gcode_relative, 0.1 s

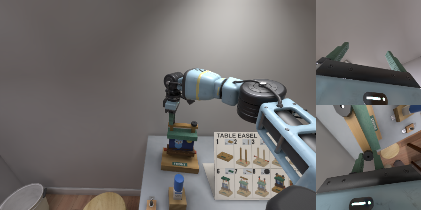R 598 -330 276, 0 0 -100, -73 68 0, 27. L 579 284 776, 93 -37 -4, 26 70 -66, 110. Base. Camera 118 -37 655, 81 -36 -46, -41 -91 0

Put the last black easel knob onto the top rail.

T1 G91 G1 X0.1 Y0.7 Z-0.1 A0.0 B0.0 C-2.2 S0.0
